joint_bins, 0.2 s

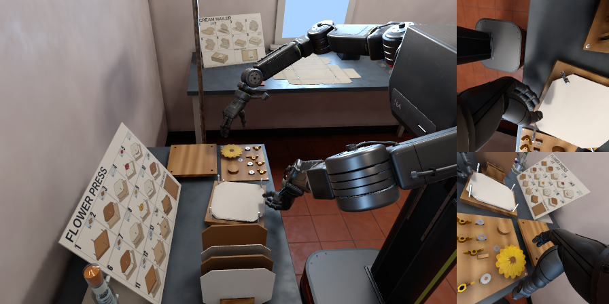R joints 66 67 -91 85 103 -33 -34, 534 -344 107, 0 0 -100, 77 64 0, 81, tips 12 -11 103, 20 89 104, 5 90 105, -8 34 55, -18 33 50. L joints 84 15 -131 101 45 -29 -98, 448 -35 49, 62 -62 -48, 51 -14 85, 12, tips 13 -27 104, 20 -52 105, 6 -51 105, -9 -34 55, -18 -32 49. Torso joints 763. Base. Camera 596 610 736, -3 -79 -61, -100 4 0

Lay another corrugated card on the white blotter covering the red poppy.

128 128 128 128 128 128 128 255 128 128 128 128 128 128 128 128 128 128 128 128 128 128 128 131 125 126 118 187 138 83 38 128 128 128 128 128 128 128 128 128 128 128 129 128 128 128 128 128 128 128
